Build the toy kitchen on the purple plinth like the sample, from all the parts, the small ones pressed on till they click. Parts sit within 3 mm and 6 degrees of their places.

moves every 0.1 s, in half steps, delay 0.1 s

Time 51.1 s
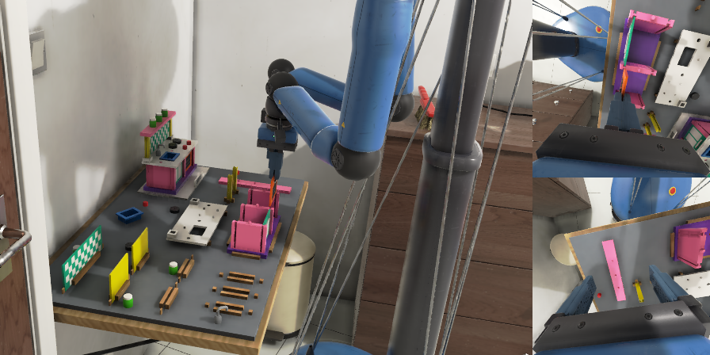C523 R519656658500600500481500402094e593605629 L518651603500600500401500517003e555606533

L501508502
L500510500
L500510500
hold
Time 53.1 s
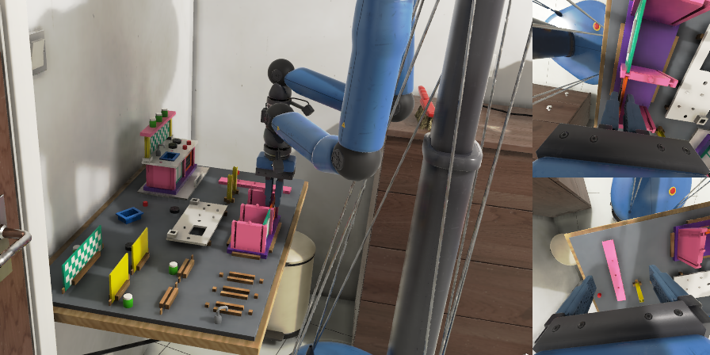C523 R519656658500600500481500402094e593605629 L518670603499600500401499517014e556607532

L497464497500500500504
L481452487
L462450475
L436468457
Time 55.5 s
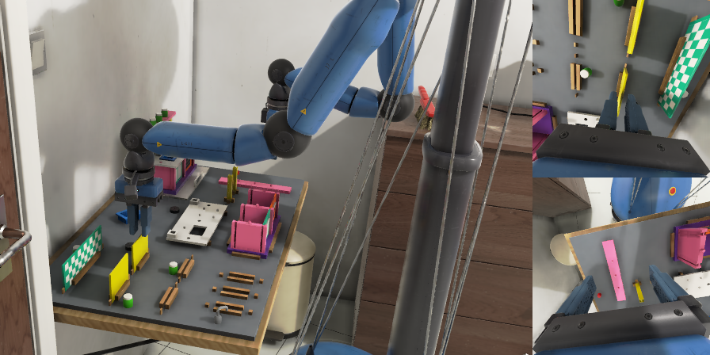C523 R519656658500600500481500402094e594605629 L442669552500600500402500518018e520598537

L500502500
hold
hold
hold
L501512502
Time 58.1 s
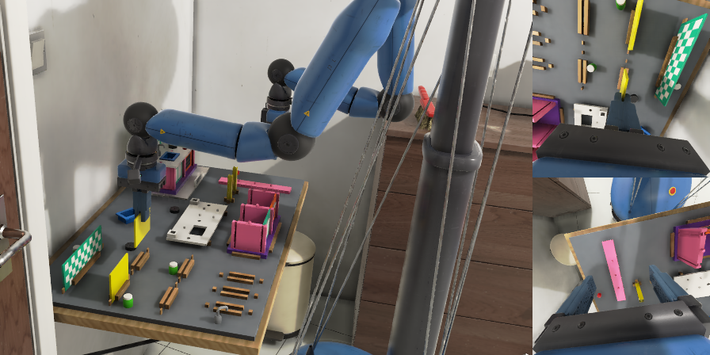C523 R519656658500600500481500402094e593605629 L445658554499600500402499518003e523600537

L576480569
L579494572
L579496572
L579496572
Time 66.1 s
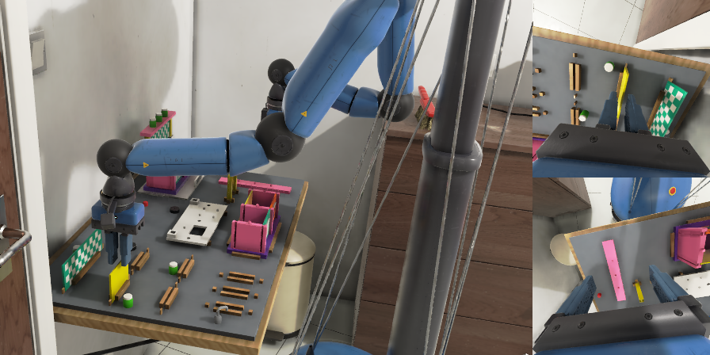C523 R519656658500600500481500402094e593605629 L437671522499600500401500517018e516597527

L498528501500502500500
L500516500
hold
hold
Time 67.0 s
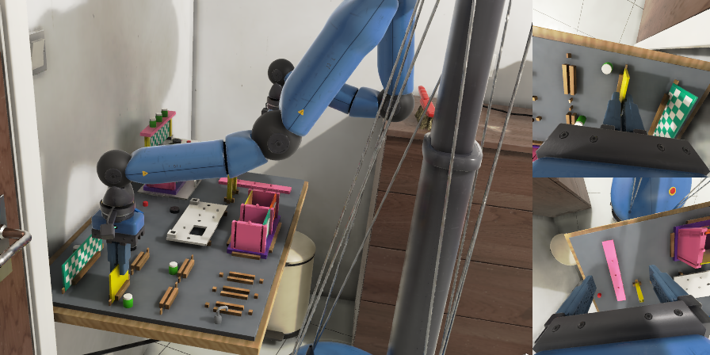C523 R519656658500600500481500402094e593605629 L437676523500600500402500518003e514596527

hold
hold
hold
L500482500
L500460500
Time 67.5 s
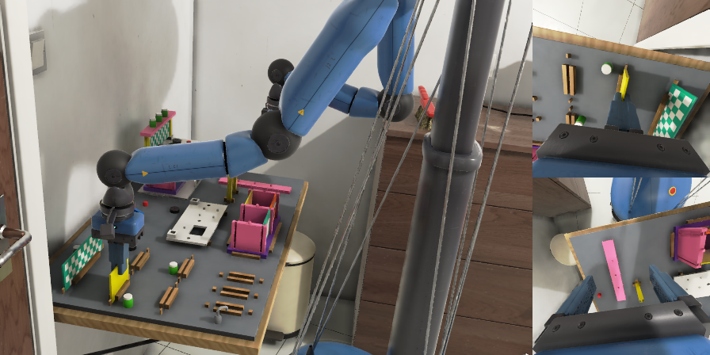C523 R519656658500600500481500402094e593605629 L437675522500600500402500518003e514596527

L504432502
L509410508
L527414527
L551434549
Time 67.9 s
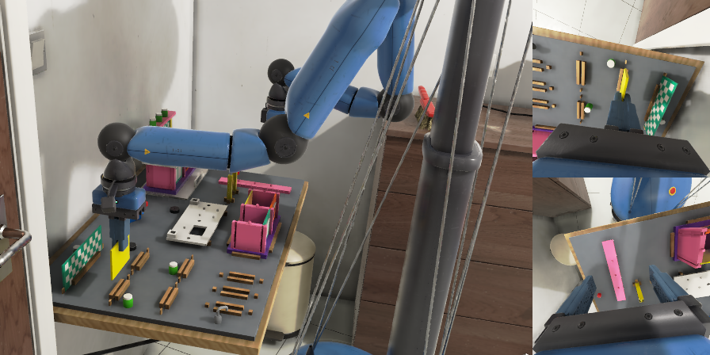C523 R519656658500600500481500402094e593605629 L438659524499600500402499518003e518598527

L568462565
L576484575
L578494578
L578496578
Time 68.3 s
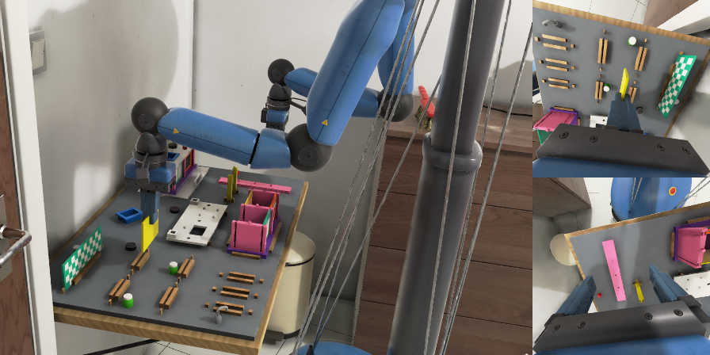C523 R519656658500600500481500402094e593605629 L453652538499600499402499518003e531603531

L580496579
L580494579
L578494578
L577496579
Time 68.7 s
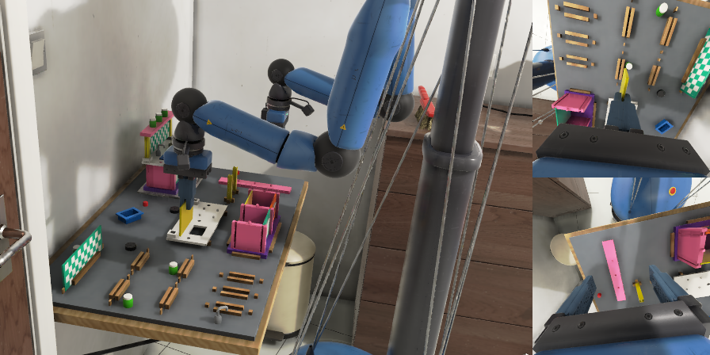C523 R519656658500600500481500402094e593605629 L471651555499600499402499518003e545606533

L577496579
L578496578
L577496576
L573496571
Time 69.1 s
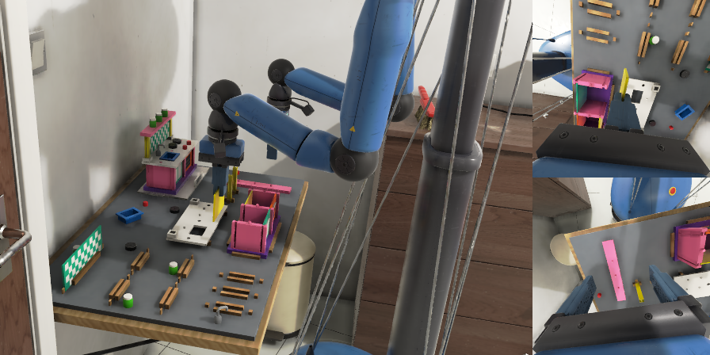C523 R519656658500600500481500402094e593605629 L487650572499600499402499518003e554607531

L553506555
L532518533
L516518515
L505514506
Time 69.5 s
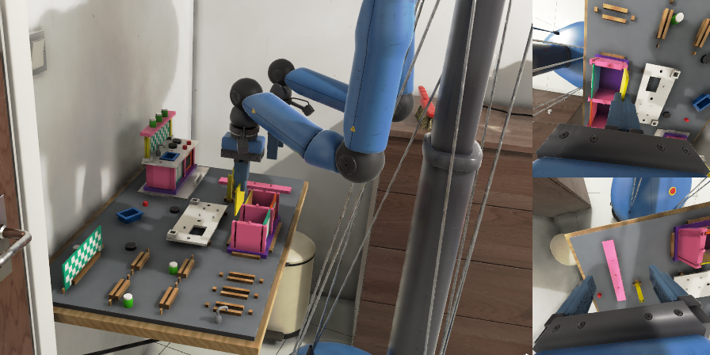C523 R519656658500600500481500402094e593605629 L498652582499600500402500518003e557607530

L501510502
L500504500
L500502500
hold
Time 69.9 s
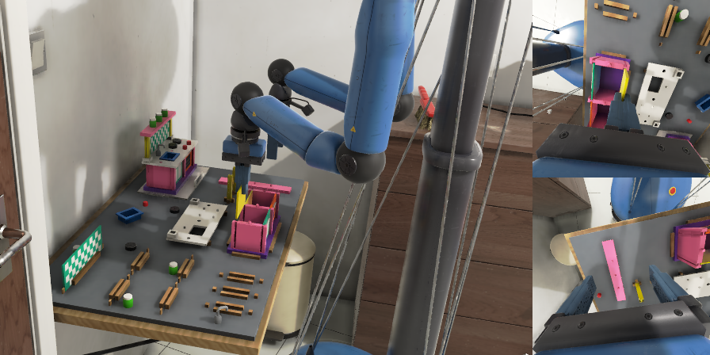C523 R519656658500600500481500402094e593605629 L498653583500600500402500518003e557607530

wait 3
L501502502
L503506503
L501506502
L500506500
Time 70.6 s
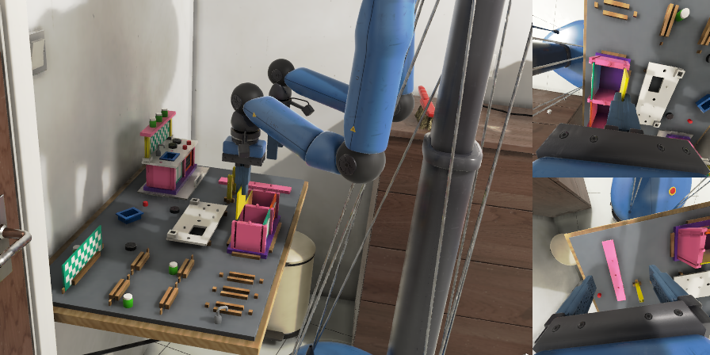C523 R519656658500600500481500402094e593605629 L498654583500600500402500518003e557607530

L500508500
L500510500
hold
hold
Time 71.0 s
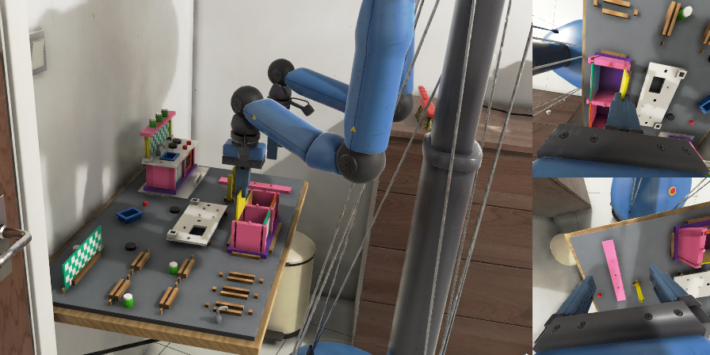C523 R519656658500600500481500402094e593605629 L498656583500600500402500518003e557607529

hold
L500516500
L500536500
L502556499
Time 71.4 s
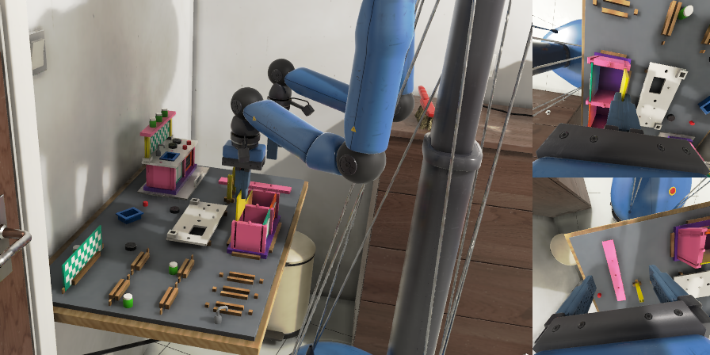C523 R519656658500600500481500402094e593605629 L498658583500600500402500518003e557607529

L502568499
L500558500
L500538500500498500511
L500516500
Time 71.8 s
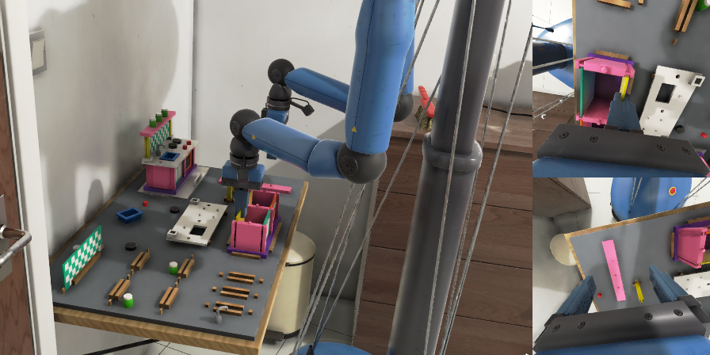C523 R519656658500600500481500402094e593605629 L498671583500600500402500518003e557607529

L500504500500500500500
hold
hold
hold
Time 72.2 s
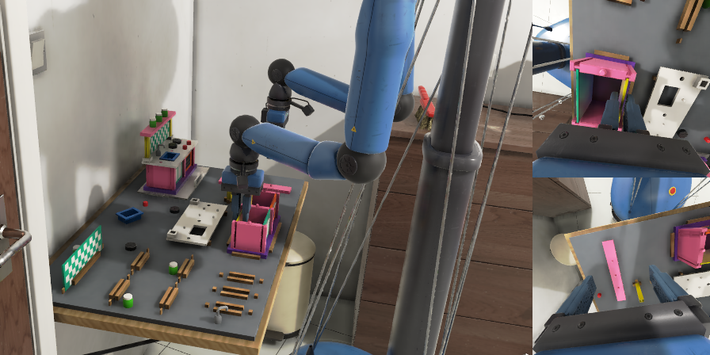C523 R519656658500600500481500402094e593605629 L498673583500600500402500517014e557607529

hold
hold
L500484500
L500468500
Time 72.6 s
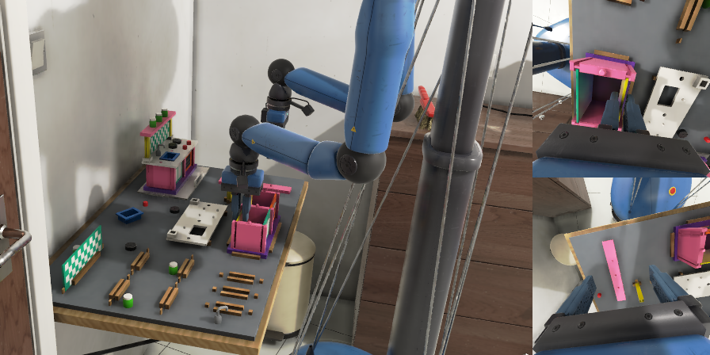C523 R519656658500600500481500402094e593605629 L498673583500600500402500517014e557607529

L494450502
L484444503500500500540
L460468509500500500540
L435500514500500500540
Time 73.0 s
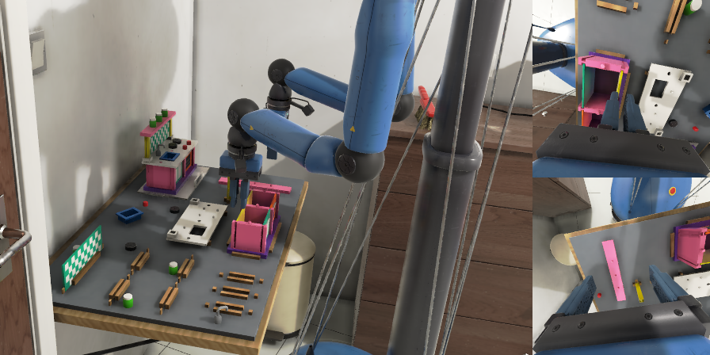C523 R519656658500600500481500402094e593605629 L495662584500600500402499517014e557607530

L419520517499500498540
L411532520500500500540
L406536521500500500530
L411536520
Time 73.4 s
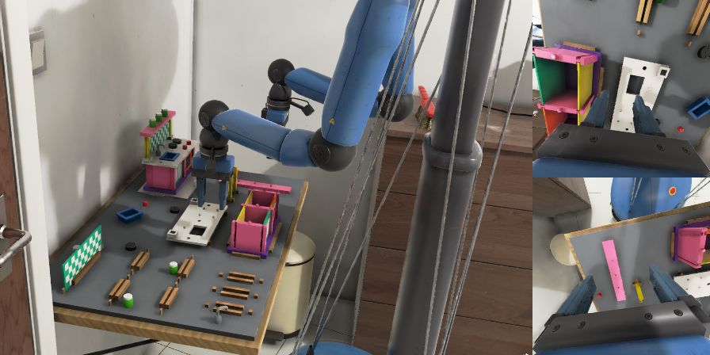C523 R519656658500600500481500402094e594605629 L478668587500600500402500517051e544605539

L427540516
L447544512
L468538506
L489528502
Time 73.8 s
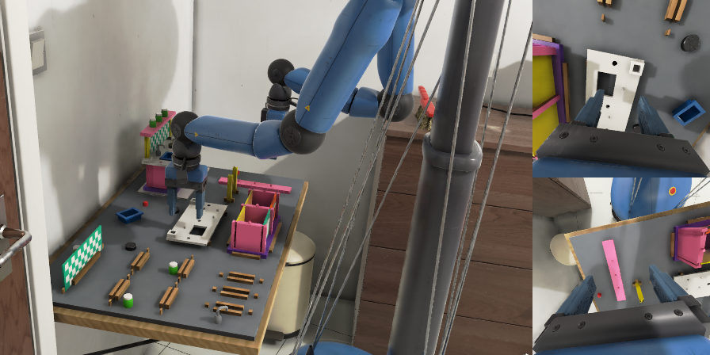C523 R519656658500600500481500402094e594605629 L463677591501600500402501517059e529600548

L500518500
L500510500
L500504500
L500502500
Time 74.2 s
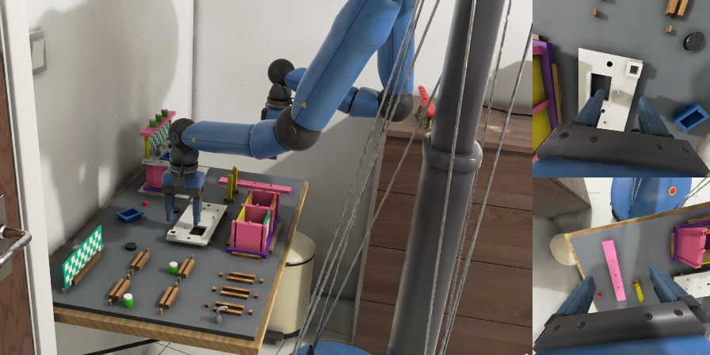C523 R519656658500600500481500402094e594605629 L462680591500600500402500517059e526599549

hold
L500502500
hold
hold
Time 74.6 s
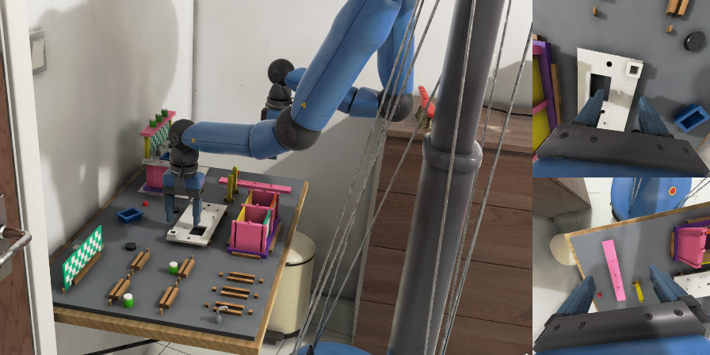C523 R519656658500600500481500402094e593605629 L462681591500600500402500517059e526599549

hold
L501510502
L501524502
L500528500
L502526499501500502500
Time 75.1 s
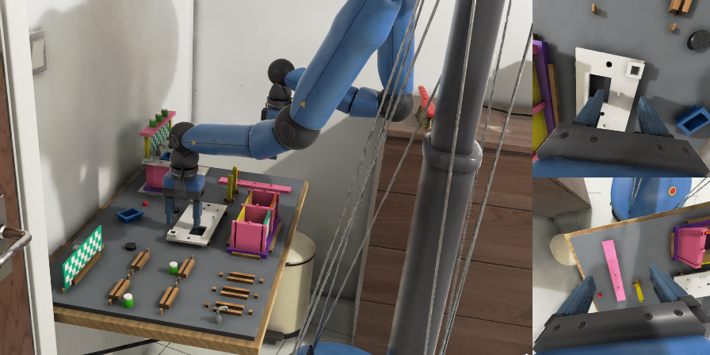C523 R519656658500600500481500402094e593605629 L462683591500600500402500517059e525598550

L500516500
hold
L500498500
L502498499500500500460
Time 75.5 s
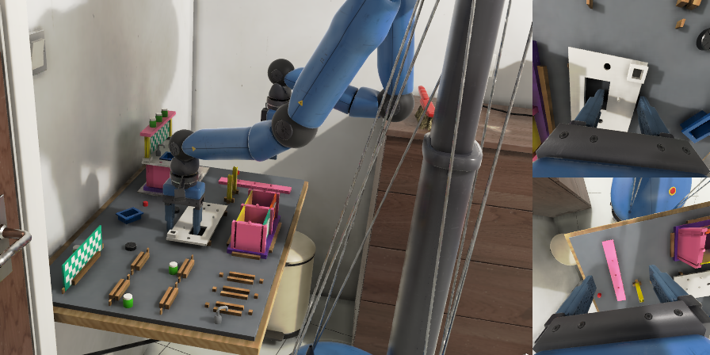C523 R519656658500600500481500402094e593605629 L462687591500600500402500517059e524598551

L500500500500500500460
L500500500500500500460
hold
L500500500500500500460
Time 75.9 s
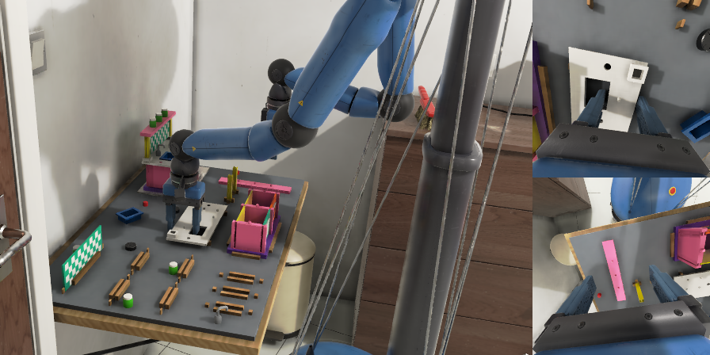C523 R519656658500600500481500402094e593605629 L462687591500600500402500517048e524598551

L500500500500500500490
L500500500500500500490
L500500500500500500490
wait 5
L500484500
L503464500
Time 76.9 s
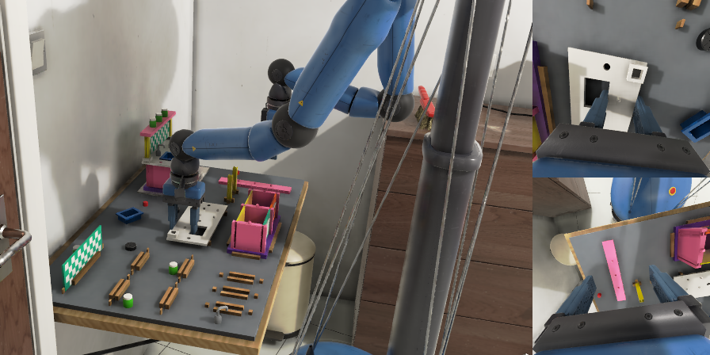C523 R519656658500600500481500402094e593605629 L462687591500600500402500518044e524598551

L514438498
L532420494
L556422488
L578438485
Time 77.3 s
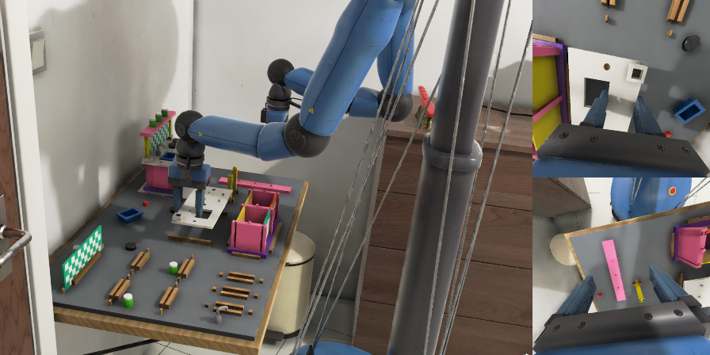C523 R519656658500600500481500402094e593605629 L467673590499600501402499517044e531601547

L593458482
L600474481
L599482482
L587486485
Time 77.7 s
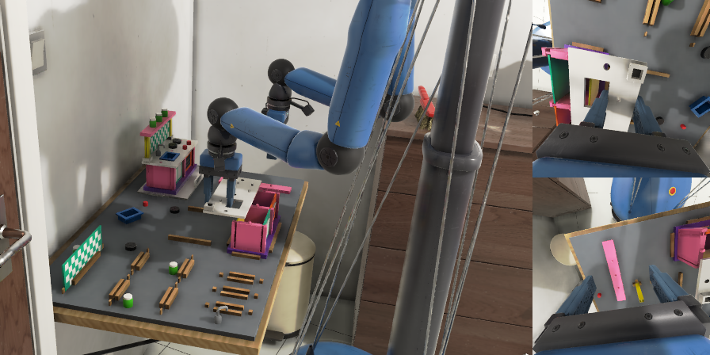C523 R519656658500600500481500402094e593605629 L487664586499600500402499517044e548606537

L562500489
L536514492
L514516498
L504512502
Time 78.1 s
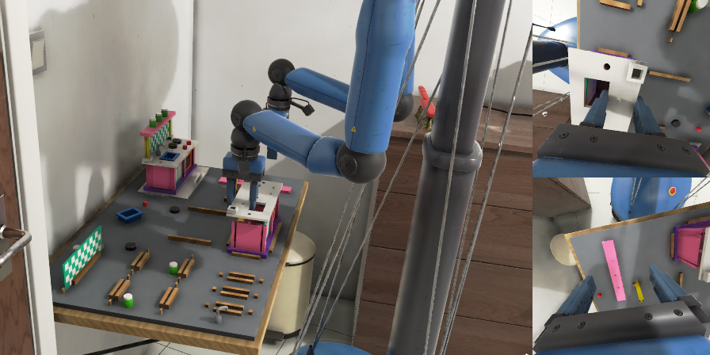C523 R519656658500600500481500402094e593605629 L499665584500600500402500517044e557607529

L501506502
L500504500
hold
hold
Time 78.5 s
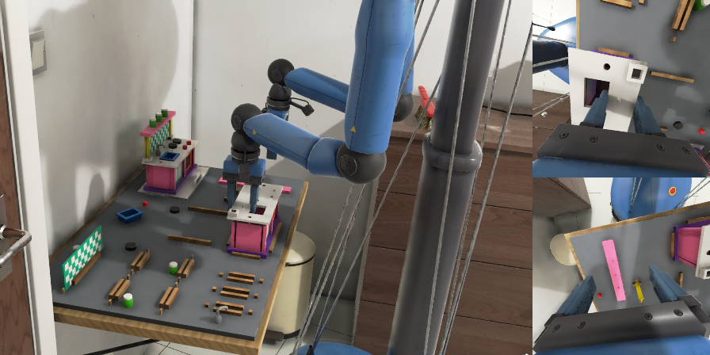C523 R519656658500600500481500402094e593605629 L499667584500600500402500517044e557607529

hold
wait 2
L501502502
L503506500
L503506500
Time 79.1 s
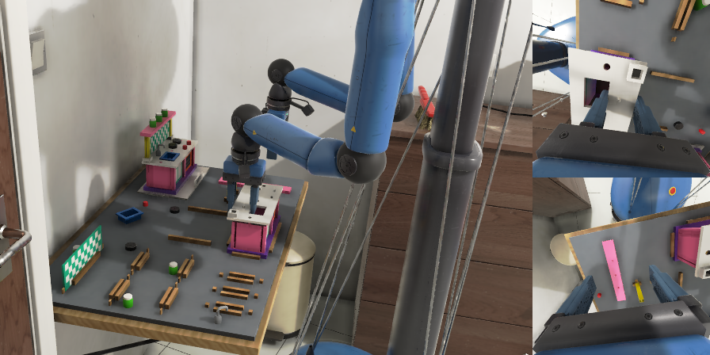C523 R519656658500600500481500402094e593605629 L499667584500600500402500517044e557607529

L502506499
L500508500
L500510500
hold
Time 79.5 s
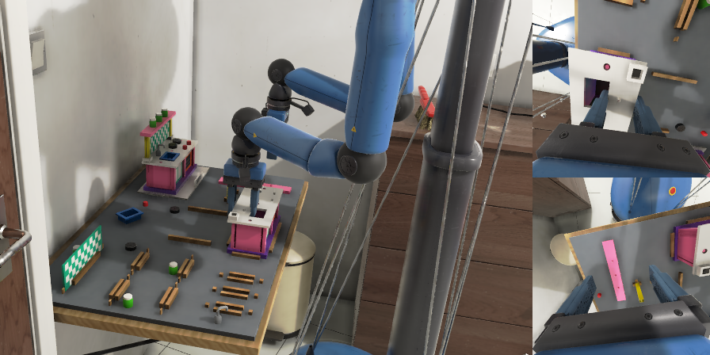C523 R519656658500600500481500402094e593605629 L499669584500600500402500517044e558607529

hold
L500502500500502500510
hold
L502502499500500500500
hold
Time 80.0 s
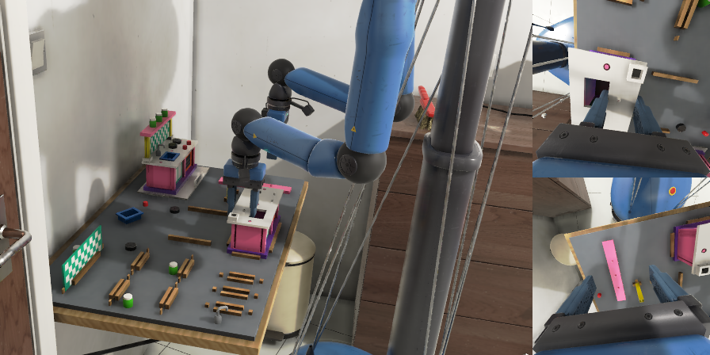C523 R519656658500600500481500402094e593605629 L499669584500600500402500518045e557607529

L500500500
hold
hold
L500482500
L498466501500500500518
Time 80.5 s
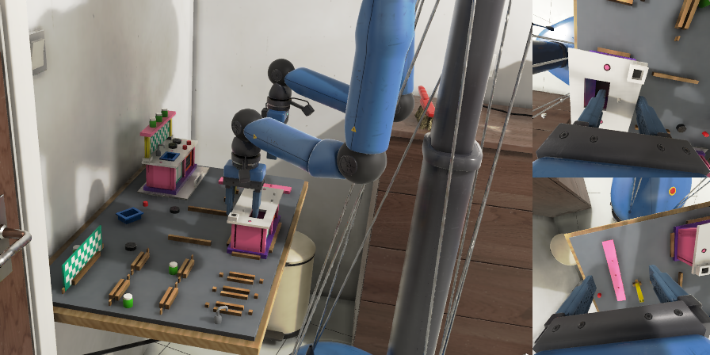C523 R519656658500600500481500402094e593605629 L499669584500600500402500518054e558607529

L494456502
L488456505500498500500
L480470507500488500500
L474488510500478500500
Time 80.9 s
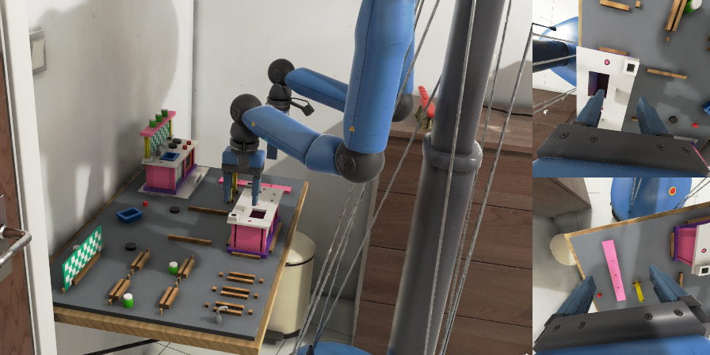C523 R519656658500600500481500402094e593605629 L497660585499600501401499516065e557607530

L461504513499470498500
L448512519500464500500
L445516522500462500500
L443516520500462500500
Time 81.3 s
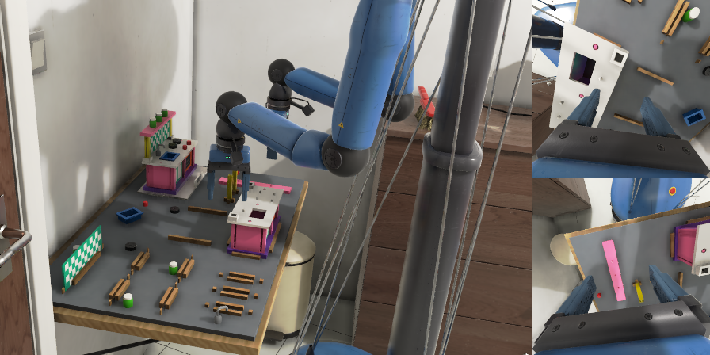C523 R519656658500600500481500402094e594605629 L488661588500600500400500492072e550606536

L443516520500464500500
L443516520500464500500
L443516520498462501500
L445518522500462503500
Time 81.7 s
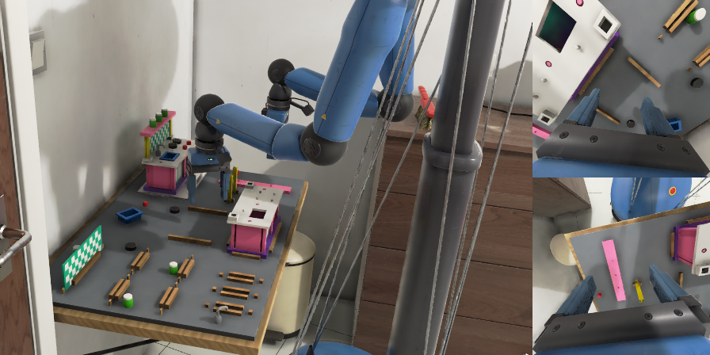C523 R519656658500600500481500402094e594605629 L475665593500600500407500464072e540604543

L445518522501464502500
L445516519500464500500
L446516518500464500500
L452518518501466502500
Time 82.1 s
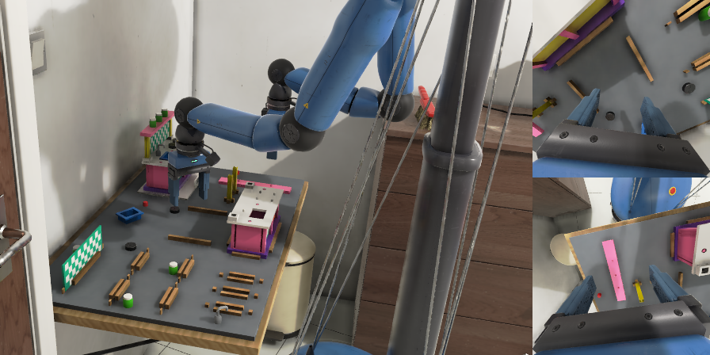C523 R519656658500600500481500402094e594605629 L463669597500600500421500439072e528599550

L467518513501474502500
L480518507500484500500
L488524505500492500500
L491528502
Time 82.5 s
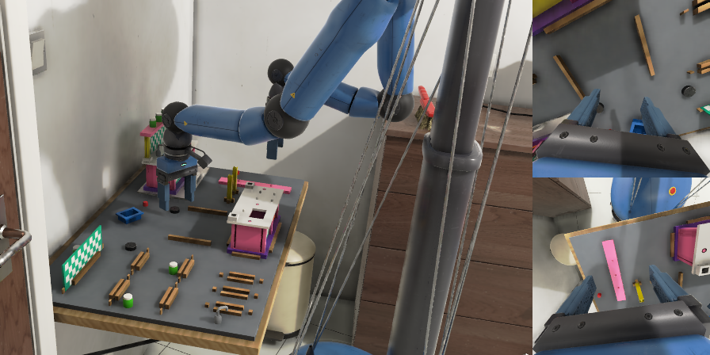C523 R519656658500600500481500402094e594605629 L456674600500600500432500427072e520595555

L496524501
L498514501
L498506501
L500502500
